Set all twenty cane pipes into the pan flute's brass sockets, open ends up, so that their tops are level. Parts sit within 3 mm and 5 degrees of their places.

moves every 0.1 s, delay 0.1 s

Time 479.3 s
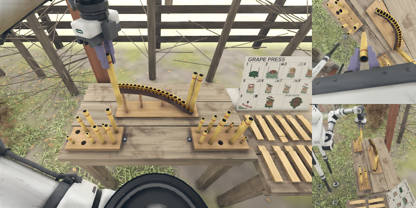C548 R467563346500600500546500589019e423534274 E500549

R550519524
R550520524e521501540
R549521525e520512545
R549522525e522519548
R549522524e526515544
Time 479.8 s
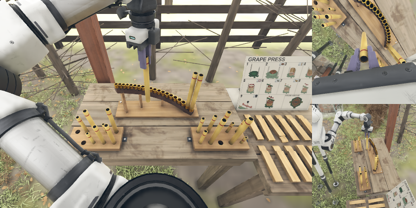C548 R493572359500600500546500589019e433534294 E500549

R549522524
R549521524
R548521524
R544520522
R540518520
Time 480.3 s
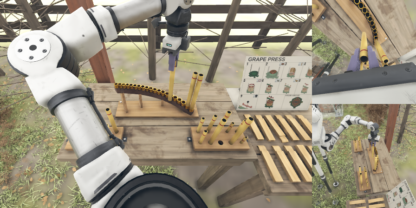C548 R518583371499600499546501589019e449539314 E500549

R532514516
R523510512
R512506506
R504502502500500499500
hold
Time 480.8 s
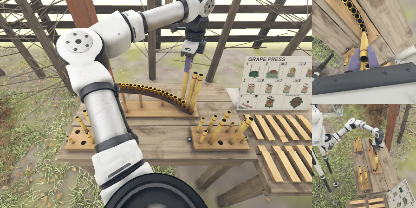C548 R533590378499600500546500589019e461541323 E500549

hold
hold
R504504498
R507508497
R506514498
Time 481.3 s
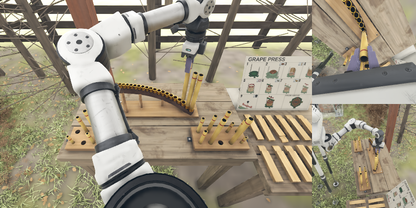C548 R534591378500600500546500589019e461542324 E500549

R502518500
R500520500
R500518500
R500512500
R500505500
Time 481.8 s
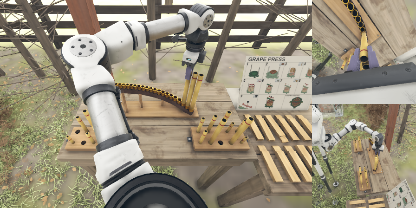C548 R535600378500600500546500589019e461545325 E500549

hold
hold
R500501500500500500519
hold
hold
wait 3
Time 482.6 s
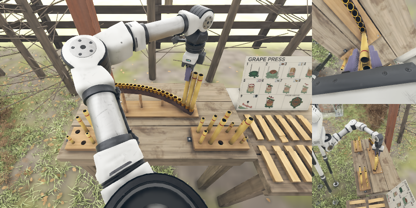C548 R535601377500600500546500589034e461546325 E500549

R502493499
R505481497e504494500
R509471495500501500500
R512469492500502500500
R515475488500503500500
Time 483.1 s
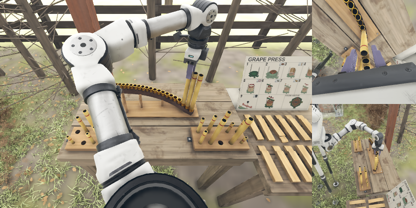C548 R537594376500600500546500589038e462544325 E500549

R518483485500503500500
R520491481500503500500
R521497478500503500500
R523501476500503500500
R524504475500503500500e509502505
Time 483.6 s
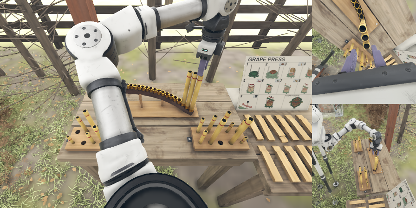C548 R546586368500600500551500586038e467539325 E500549

R524506475500503500500e510513510
R524508474e510516511
R524509474499502500500
R524509473499503500500
R524510473500503500500
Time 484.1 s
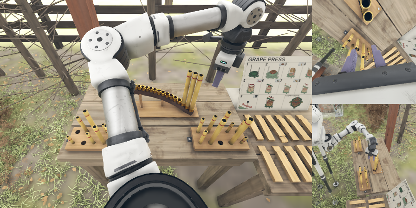C548 R558589355500600500554500584038e472543329 E500549

R524511473500503500500
R524510473500503500500
R524510473500503500500
R523510474500503500500
R523510475
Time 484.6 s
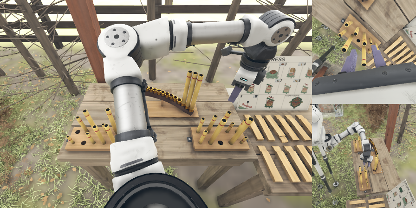C548 R570595341500600500559500581038e481542331 E500549

R521509476499503499500
R520509478500503499500
R518508481500502500500
R515506483500501500500
R510504488
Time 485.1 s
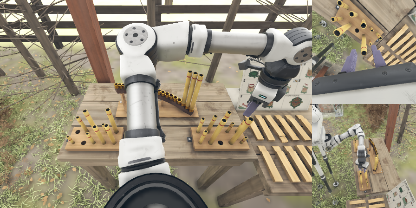C548 R580599331500600500562500578038e490542333 E500549

R505502494
hold
hold
hold
R500516500e500511504
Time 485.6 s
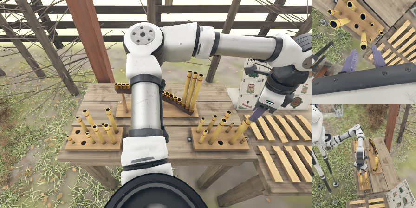C548 R584600326500600500563500578038e493542333 E500549

R500531500
R500535500
R500526500
R500514500
R500506500
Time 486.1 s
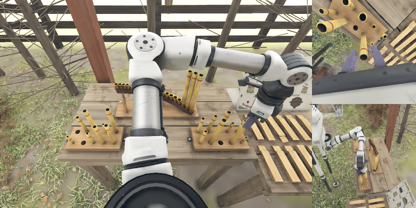C548 R584613326500600500563500578038e493548335 E500549

R500501500
R500500500500500500462
hold
hold
hold
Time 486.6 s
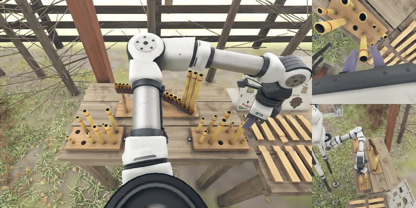C548 R584614326500600500563500578028e493549335 E500549

hold
hold
R500498500
R500487500
R499474500
R494464501500498500500
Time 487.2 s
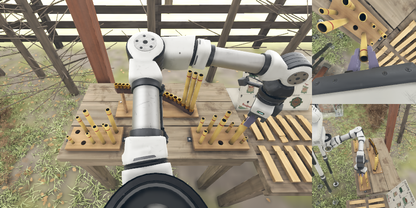C548 R584610326500600500563500578018e493548335 E500549

R488459503500497500500
R483456505500496500500
R480455506500496501500e482482490
R477456508500496501500e480485490
R474458511500496500500e478488490
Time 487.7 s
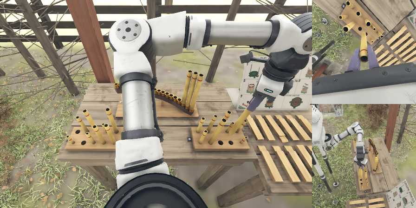C548 R576589329500600500558500581018e487538330 E500549

R471463514500496500500e476489489
R470469516500496500500
R468479521500496501500
R465489525500497501500
R462499530500496501500
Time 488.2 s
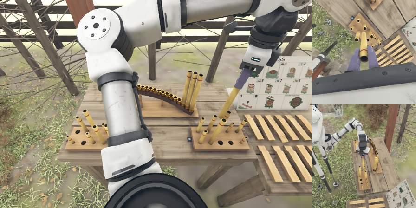C548 R561573337500600500552500585018e475533325 E500549

R462507533500496500500
R462512534500496500500
R462515536500496500500
R462517536500496500500e478518497
R464519537500496500500
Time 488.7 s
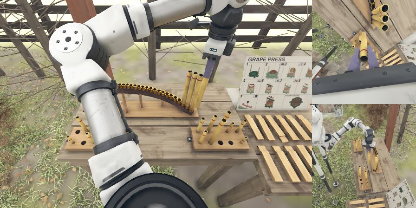C548 R543577352500600500547500588018e461538322 E500549

R468519537501496500500
R472518537501497500500
R479517535501497500500
R486516534500496501500
R495514529
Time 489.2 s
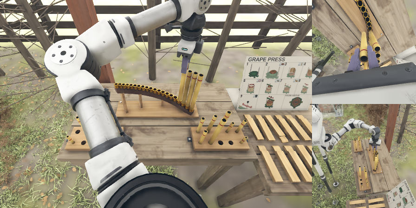C548 R527587373500600500541500591018e454546321 E500549

R502510523
R504505514501499500500
hold
hold
hold
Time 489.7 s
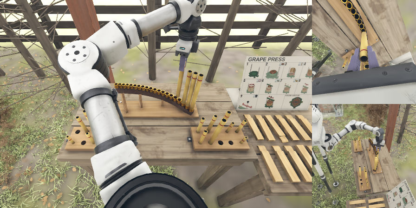C548 R527591381500600500538500592018e458548325 E500549

hold
R506503498
R511508496
R510514497
R504518499
R500520500500500499500
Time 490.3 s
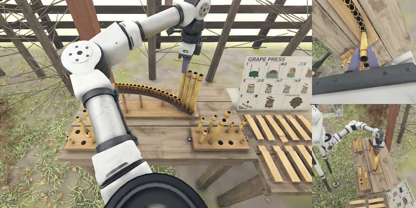C548 R530593380499600500538500592018e459549326 E500549

R499519500
R500512500
hold
hold
R500501500500500500519
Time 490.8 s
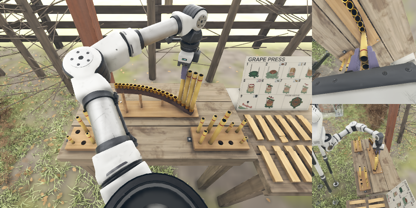C548 R530600380500600500538500592018e458553326 E500549

hold
hold
hold
hold
hold
R503493499
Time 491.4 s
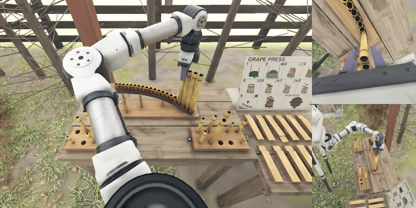C548 R530601379500600500538500592037e458553326 E500549

R508482496500501500500
R513473493500502500500e510490502
R517470491500503500500
R518475488500504500500
R518482483500504500500
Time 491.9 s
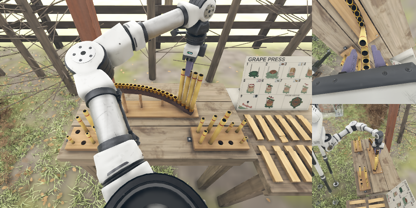C548 R535591377500600500541500591037e461549327 E500549

R517490478500504500500
R516495475500504500500
R515500473500504500500
R515504471500504500500
R515507470499504500500
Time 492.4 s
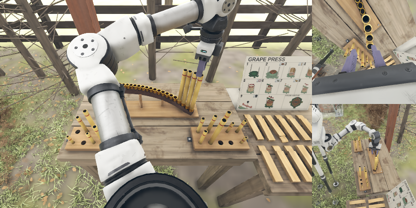C548 R544586366500600500547500588037e464545326 E500549

R514509469499504500500
R514511468500504500500
R513513468500504500500e502505503
R513514469500504500500
R513515469499504500500
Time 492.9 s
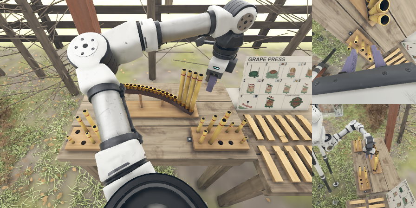C548 R551591350500600501553500585037e464545327 E500549

R513515470499504500500
R513514470499504500500
R512514472500504500500
R511513474500504500500
R509511477500503500500
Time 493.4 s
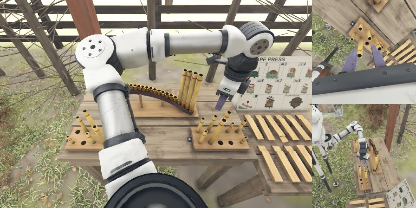C548 R557599335500600500559500581037e467547328 E500549

R508510480
R505507486500501500500e505506504
Re502506503
R501501499
hold
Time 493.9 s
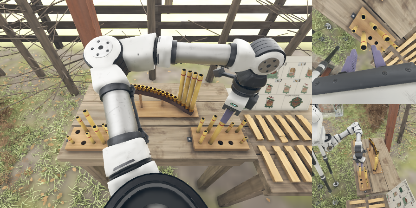C548 R561603326500600500562500579037e470548330 E500549

hold
hold
R500515500
R500529500
R500533500
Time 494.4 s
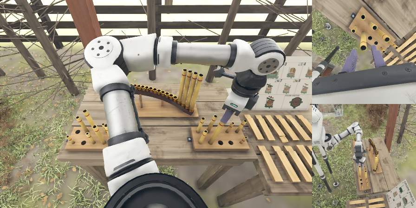C548 R561605327500600501562500579037e471549331 E500549

R499526500
R500515500
hold
hold
R500500500500500500463
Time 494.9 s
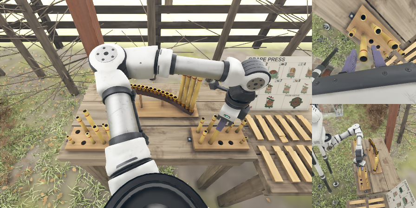C548 R561616326500600500562500579037e471554332 E500549

hold
hold
hold
hold
hold
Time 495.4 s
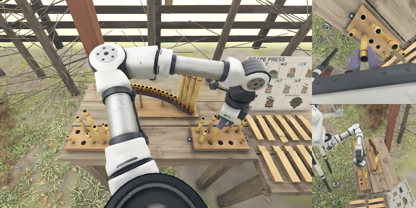C548 R561616326500600500562500579018e471554332 E500549

R500497500
R500485500
R499471501500498499500
R497459503500496500500
R495453505500495500500
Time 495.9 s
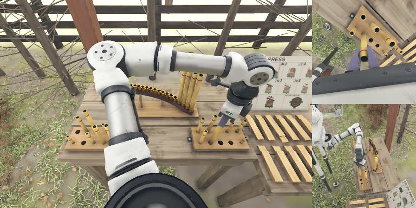C548 R561610326500600500561500579018e470551331 E500549

R493450507500495500500e495481491
R489451510500495500500
R484456515500494500500
R480462520499494500500
R475474527500494500500
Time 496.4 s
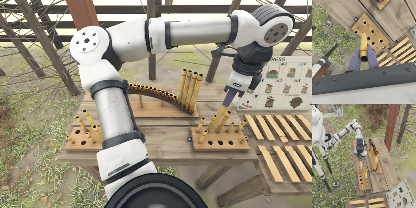C548 R556586331500600500553499585018e466541326 E500549

R470485533500494500500
R465497539500494501500
R463504542500495500500e480513495
R463510544500495500500
R464513545501494500500
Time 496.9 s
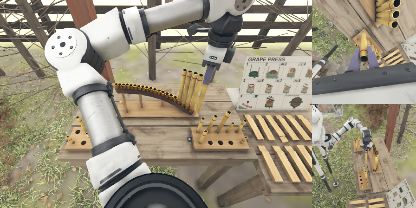C548 R540579348500600500545500590018e457542321 E500549

R466515546501494501500
R469516545501494500500
R475516544500494500500
R481515541500494500500
R492512534
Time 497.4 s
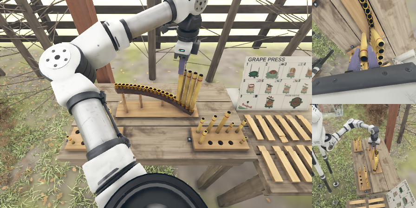C548 R524587371500600499535500594018e451548320 E500549

R499509526501498500500
R503505514
R502501505
hold
hold
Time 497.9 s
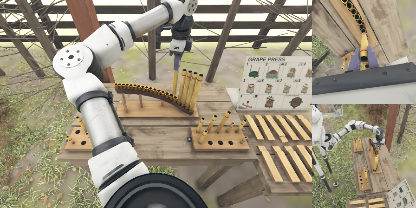C548 R522591382500600500531500595018e455550323 E500549

hold
R505504499
R509508498e504508505
R508514499e503510505
R503518500
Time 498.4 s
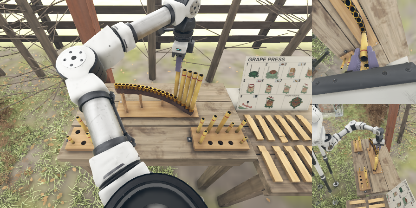C548 R524593382500600500532500595018e456551324 E500549

R500520500
R500519500
R500512500
R500505500
hold
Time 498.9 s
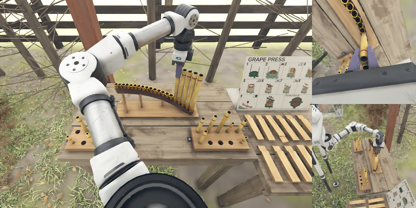C548 R524601382500600500531500595018e455556325 E500549

hold
R500501500500500500519
hold
hold
hold
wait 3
